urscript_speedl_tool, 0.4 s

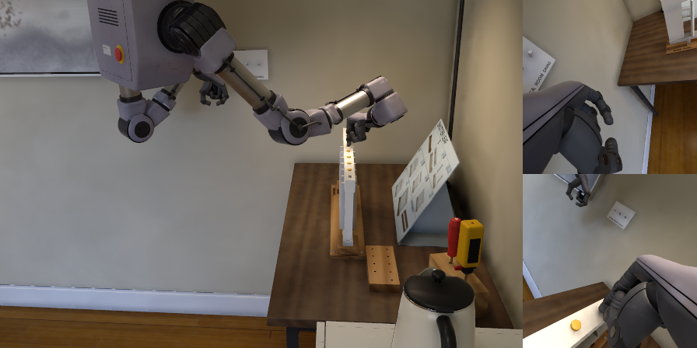R 260 605 1742, -20 94 29, -38 -35 86, 0, tips 21 44 80, 20 46 124, 5 44 74, -11 40 66, -27 37 60. L -190 547 2015, -13 99 -3, -80 -12 -58, 9, tips 15 -29 108, 22 -63 109, 5 -43 74, -11 -40 66, -27 -37 60. Base. Camera 853, -1 37 93, 100 3 0

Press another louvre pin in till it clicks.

speedl(in_tool([0.027, -0.031, -0.078, 0.00, 0.00, 0.00]), a=5) # right
rq_move(255) # right
set_thumb([0.000, 0.000, 0.000]) # right
set_index([0.000, 0.002, -0.001]) # right
set_middle([0.000, 0.000, 0.000]) # right
set_ring([0.000, 0.000, 0.000]) # right
set_little([0.000, 0.000, 0.000]) # right
speedl(in_tool([0.000, 0.000, 0.000, 0.00, 0.00, 0.00]), a=5) # left
rq_move(231) # left
set_thumb([0.000, 0.000, 0.000]) # left
set_index([0.000, 0.000, 0.000]) # left
set_middle([0.000, 0.000, 0.000]) # left
set_ring([0.000, 0.000, 0.000]) # left
set_little([0.000, 0.000, 0.000]) # left
set_base([0.000, 0.000, 0.000])
